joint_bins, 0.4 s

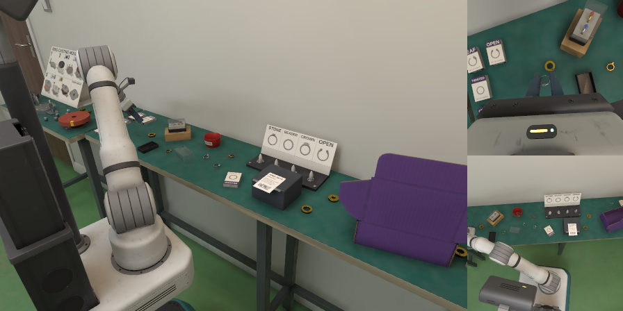R joints -72 37 81 -36 59 -87, 367 580 893, 53 -2 -85, -4 -100 0, 19. Torso joints 352. Base. Camera -162 -684 1442, 56 67 -50, 76 -65 -3

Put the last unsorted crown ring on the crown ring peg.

147 100 167 128 129 150 38 128 128 128 128
